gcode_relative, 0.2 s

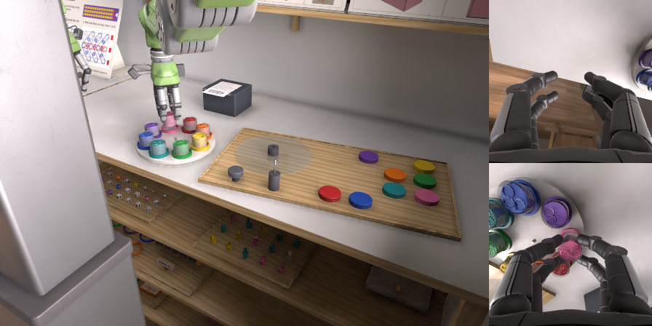R 460 277 859, 0 0 -100, 62 78 0, 19, tips 19 -17 146, 18 17 146, -18 17 145, -18 -17 146. L 328 496 935, 0 0 -100, 23 -97 0, 40, tips 18 28 147, 18 -28 147, -18 -28 146, -18 28 147. Base. Camera -256 -385 1277, 74 43 -52, 51 -86 1

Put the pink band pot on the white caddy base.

T1 G91 G1 X0.1 Y-0.2 Z-1.1 A0.0 B0.0 C0.0 S3.4
T2 G91 G1 X0.0 Y0.0 Z0.0 A0.0 B0.0 C0.0 S40.2
